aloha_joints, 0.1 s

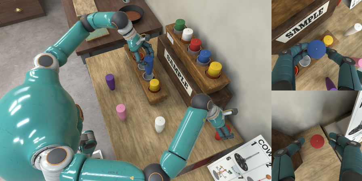R joints 104 56 -54 73 50 -85 150, 754 -280 139, 57 -25 -79, -39 -92 1, 66, tips 0 -42 146, 12 41 146, -12 41 147. L joints 101 68 -37 110 -92 88 -67, 555 126 224, 40 -36 -84, -67 -74 0, 40, tips 0 29 145, 12 -28 146, -12 -28 147. Torso joints 366. Base. Camera 317 -478 934, 14 54 -83, 94 -34 -5
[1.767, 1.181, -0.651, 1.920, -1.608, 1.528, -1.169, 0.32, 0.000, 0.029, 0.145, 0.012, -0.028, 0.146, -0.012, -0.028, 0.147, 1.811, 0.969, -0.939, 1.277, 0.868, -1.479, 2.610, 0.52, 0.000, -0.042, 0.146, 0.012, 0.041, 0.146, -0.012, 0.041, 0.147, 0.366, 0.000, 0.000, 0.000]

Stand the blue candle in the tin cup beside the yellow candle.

[1.746, 1.186, -0.654, 1.934, -1.622, 1.512, -1.167, 0.20, 0.000, 0.016, 0.142, 0.012, -0.019, 0.144, -0.012, -0.019, 0.144, 1.811, 0.969, -0.939, 1.277, 0.868, -1.479, 2.610, 0.53, 0.000, -0.043, 0.145, 0.012, 0.041, 0.146, -0.012, 0.042, 0.147, 0.366, 0.000, 0.000, 0.000]
